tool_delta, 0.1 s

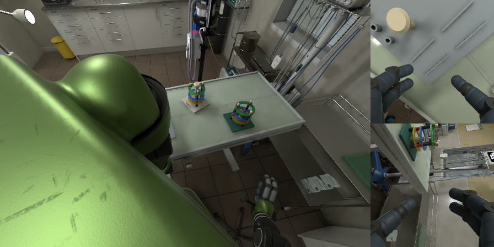R 341 615 104, 46 17 87, 8 -99 15, 49, tips 0 -34 145, 12 33 146, -12 33 146. L -165 637 491, 0 100 -2, 55 2 83, 56, tips 0 37 146, 12 -36 147, -12 -36 146. Base. Head 52 57. Camera 812, 0 83 55, 100 0 0

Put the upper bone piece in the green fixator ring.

R500500500t500500500i500500500m500500500 L548459519501500484501t500500500i500500500m500500500 B500500500
